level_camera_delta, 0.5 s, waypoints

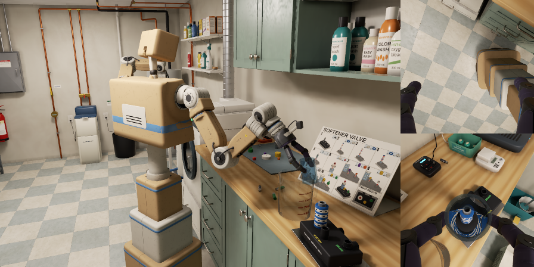R 355 382 964, 54 70 -46, -65 0 -76, 48, tips 0 -32 146, 0 32 146. L -258 366 2010, 0 100 0, 73 0 -69, 126, tips 0 75 146, 0 -74 147. Base. Camera 642, -1 26 97, 100 2 0

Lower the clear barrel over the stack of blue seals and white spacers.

R544565463516500519485t500510498i500486497 L500500500500500500500 B500500500
